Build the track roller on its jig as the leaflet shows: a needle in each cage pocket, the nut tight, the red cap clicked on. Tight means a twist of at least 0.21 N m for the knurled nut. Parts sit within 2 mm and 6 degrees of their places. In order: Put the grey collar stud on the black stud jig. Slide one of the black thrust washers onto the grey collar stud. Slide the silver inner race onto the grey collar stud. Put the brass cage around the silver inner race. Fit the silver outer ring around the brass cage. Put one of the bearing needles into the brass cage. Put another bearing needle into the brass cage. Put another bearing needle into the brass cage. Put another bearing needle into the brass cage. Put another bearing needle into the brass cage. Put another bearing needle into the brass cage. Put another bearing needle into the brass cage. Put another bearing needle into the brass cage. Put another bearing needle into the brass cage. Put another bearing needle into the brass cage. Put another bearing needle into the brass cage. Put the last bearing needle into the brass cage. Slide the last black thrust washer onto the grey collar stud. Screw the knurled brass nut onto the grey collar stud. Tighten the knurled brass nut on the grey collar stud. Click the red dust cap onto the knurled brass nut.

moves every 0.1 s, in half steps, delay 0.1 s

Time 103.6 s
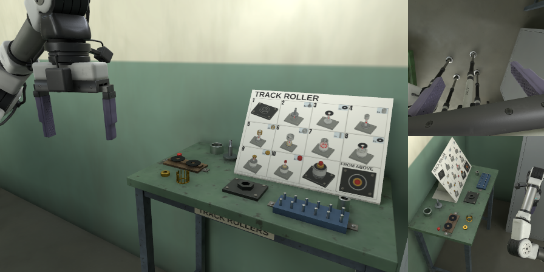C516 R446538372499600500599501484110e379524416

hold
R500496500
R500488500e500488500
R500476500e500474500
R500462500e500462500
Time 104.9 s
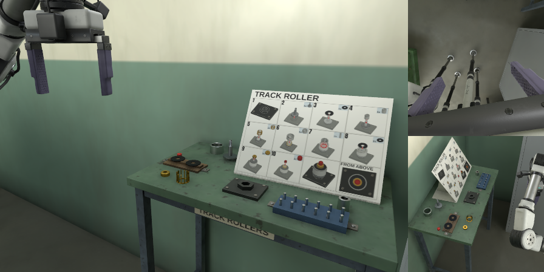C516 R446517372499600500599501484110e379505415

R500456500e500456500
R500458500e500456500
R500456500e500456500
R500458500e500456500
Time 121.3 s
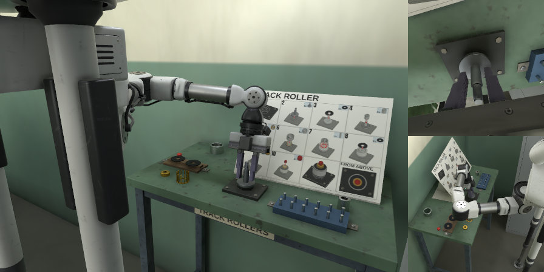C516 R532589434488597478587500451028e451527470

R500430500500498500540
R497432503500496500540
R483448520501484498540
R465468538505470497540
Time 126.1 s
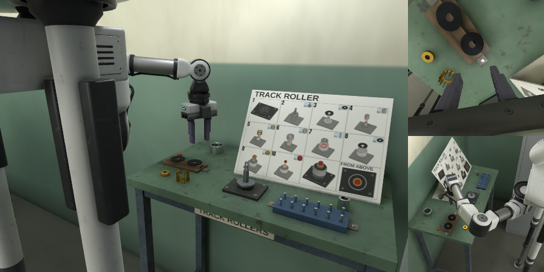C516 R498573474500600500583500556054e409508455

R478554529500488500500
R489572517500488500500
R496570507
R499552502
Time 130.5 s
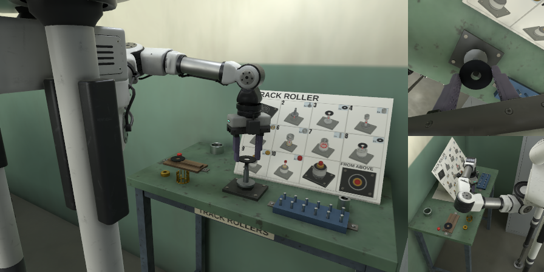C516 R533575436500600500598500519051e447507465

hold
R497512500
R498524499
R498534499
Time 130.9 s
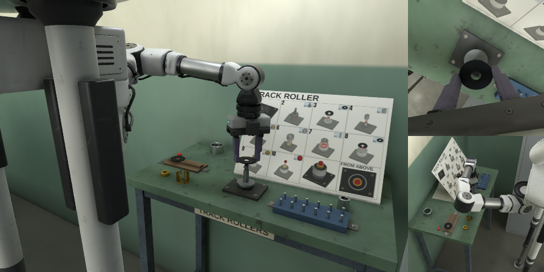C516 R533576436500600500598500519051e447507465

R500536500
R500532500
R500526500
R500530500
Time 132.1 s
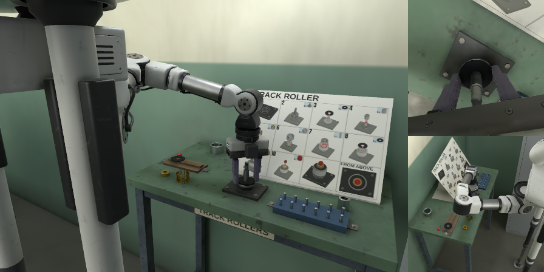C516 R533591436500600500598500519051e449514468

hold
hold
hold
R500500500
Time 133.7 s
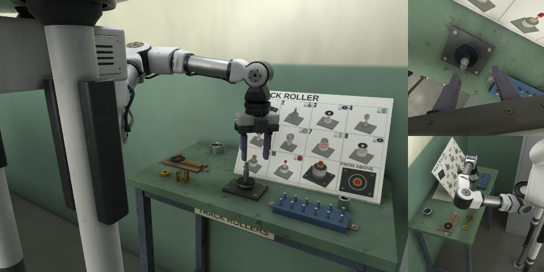C516 R538573433501600500599499515052e453506465

R597500456500520500500
R598500455501522498500
R598502455501522498500
R598502455501522498500
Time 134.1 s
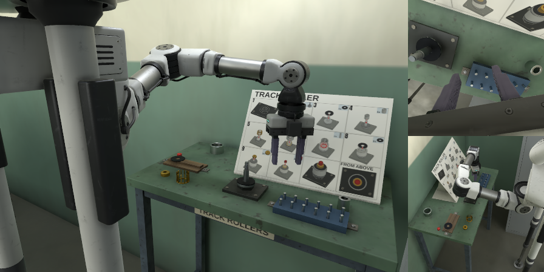C516 R560573423500600500600500499052e475508462

R597502456500522500500
R597506456500522500500
R596514458501520498500
R585532462501518498500
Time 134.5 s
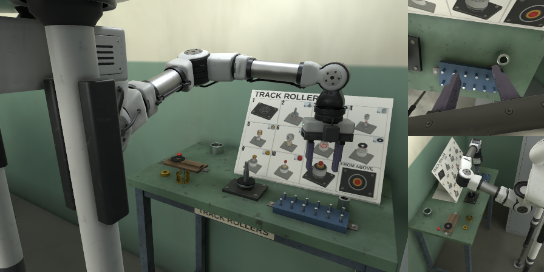C516 R578573414499600500599501485052e496511454

R568550469501516498500
R541558482498512499500
R516554493498508499500
R503532500
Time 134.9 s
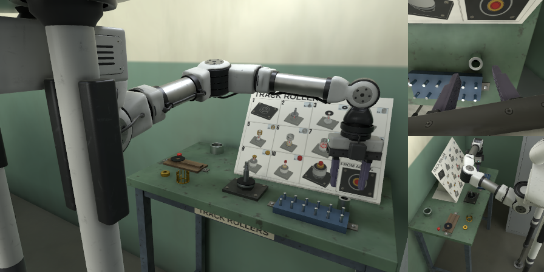C516 R592583408499600500596501473052e509518446

R500512500501502498500
hold
hold
R500520503
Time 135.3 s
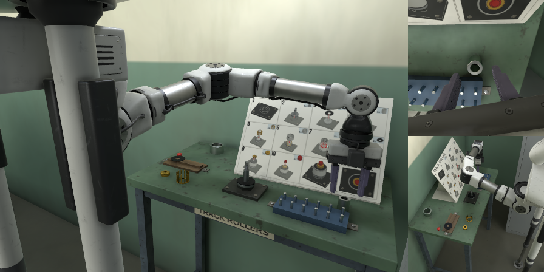C516 R592586407500600500596500472052e510520446

R500538506
R500546506
R500538506
R499522502
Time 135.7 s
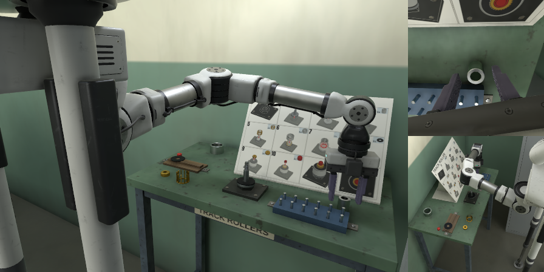C516 R592593409500600500596500472052e510523447

hold
hold
R500500500500500500463
hold
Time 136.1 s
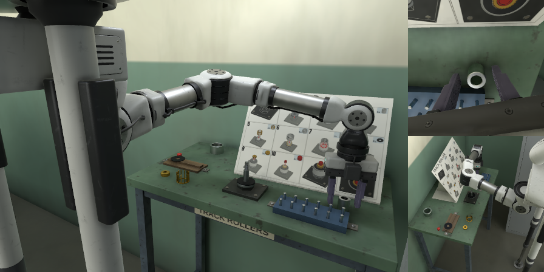C516 R592595409500600500596500472052e510524447

hold
hold
hold
hold
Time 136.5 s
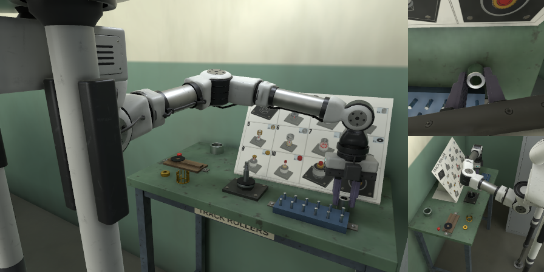C516 R592595409500600500596500472027e510524447

hold
hold
R500476500
R500448500
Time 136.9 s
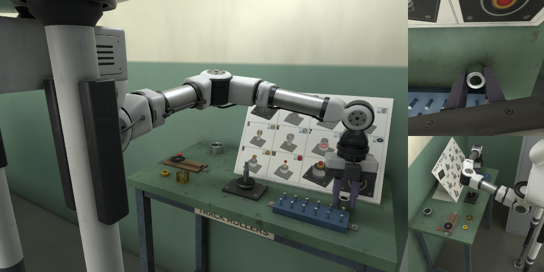C516 R592595409500600500596500472027e510524447

R499422502
R495410503
R478408510
R456416521
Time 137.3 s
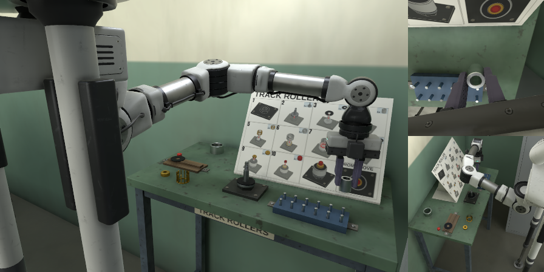C516 R591579409500600500596500472027e508518447

R432438531
R414462540500500500500
R403484544
R400496544
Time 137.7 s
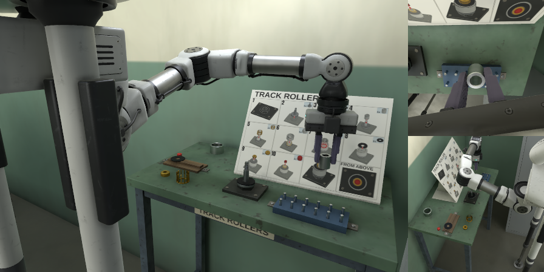C516 R577567416501600500596500472027e496510453

R400500544e400486538
R400500544
R400500544
R400502544
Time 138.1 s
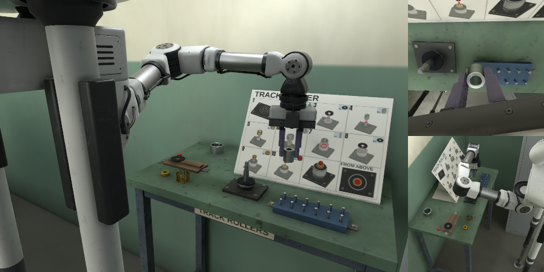C516 R556567425500600500596500472027e475507462

R403504544
R408508540
R430514530
R455520519
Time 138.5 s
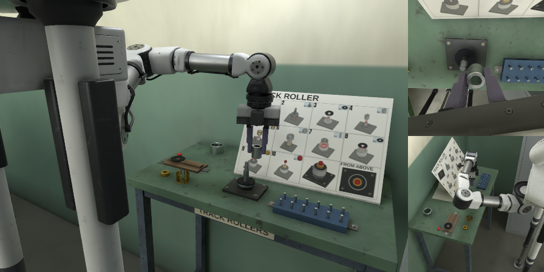C516 R537568434500600500596500472027e454508466

R478516510
hold
hold
hold
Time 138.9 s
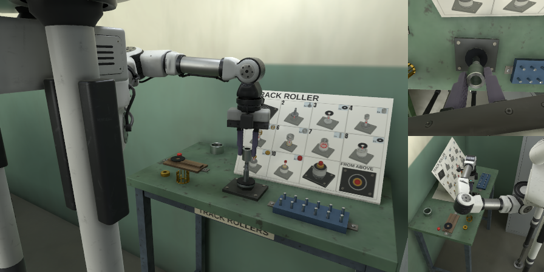C516 R533571436500600500596500472027e447509466

R500510497
R498520496
R498530496
R500534497
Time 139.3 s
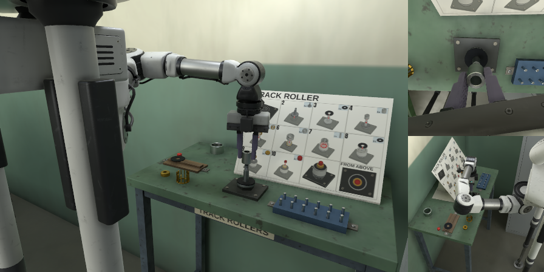C516 R533574435500600500596500472027e447510466

R500532500
R500528500
R500530500
R498536499
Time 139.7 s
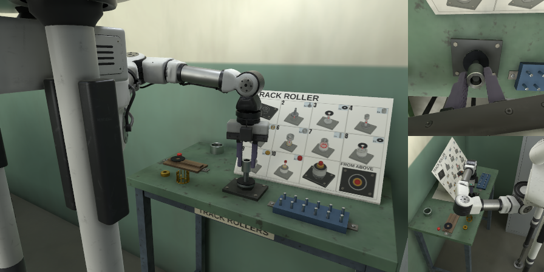C516 R533580435500600500596500472027e448513467

R498536499
R500528497
R500516497
R498506499500500500513
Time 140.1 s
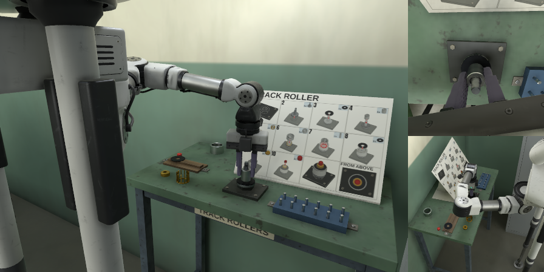C516 R533587435500600500596500472027e448516468

hold
hold
R500500500
hold
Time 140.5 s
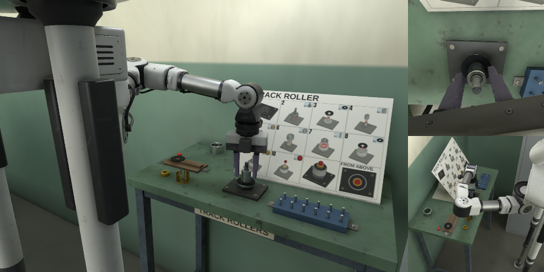C516 R533587435500600500596500472040e448517468

hold
R500474500
R500450500500500500526
R499436502
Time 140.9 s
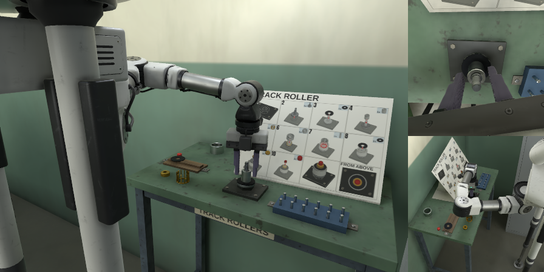C516 R533584435500600500596500472040e448516468

R493442502
R471458510
R443474518
R417488524
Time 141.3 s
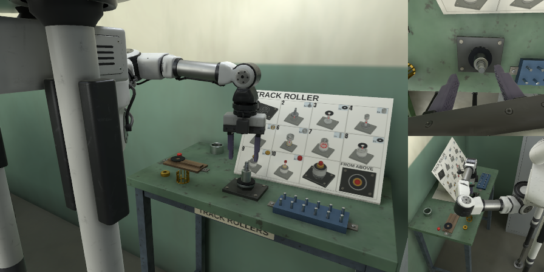C516 R529574436500600500596500472066e444511466

R402494530
R395498532
R395502532
R396506530
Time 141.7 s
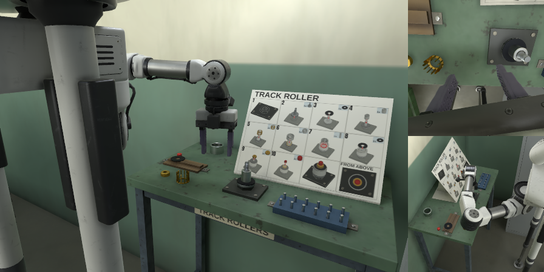C516 R509572443500600500596500472066e422512462

R399514530
R411534527
R429552522
R457558511
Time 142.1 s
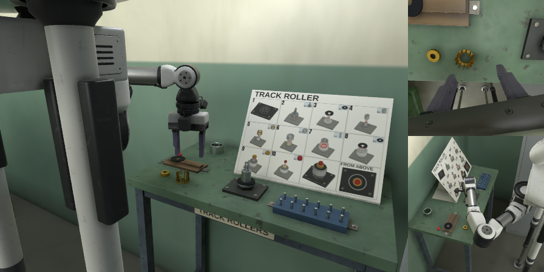C516 R490577449501600500596499472066e400517453

R481552504
R496534502
hold
hold
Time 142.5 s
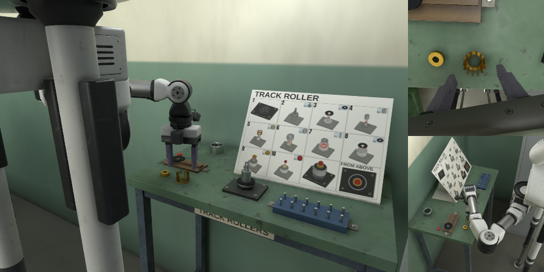C516 R486586450500600499596500472066e394523450

hold
hold
R499520504500508500500
R499540507500518500500
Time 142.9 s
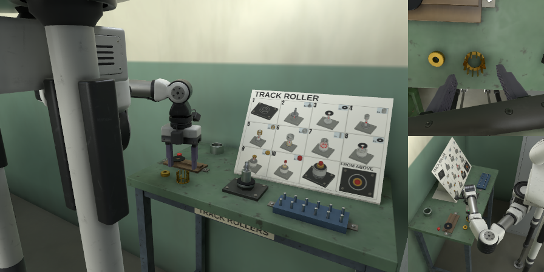C516 R486586450500600500596500471066e395523450

R500550506500522500500
R502542504501522498500
R500524503
hold
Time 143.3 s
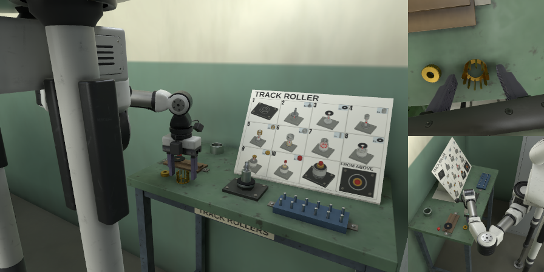C516 R486596451500600500591500458066e395528451

hold
R501500498500500500462
hold
R500502500
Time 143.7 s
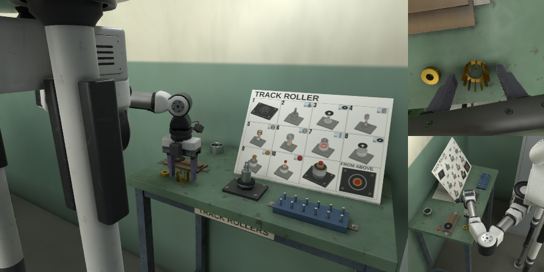C516 R486596451500600500590500457065e395528451

hold
hold
hold
hold
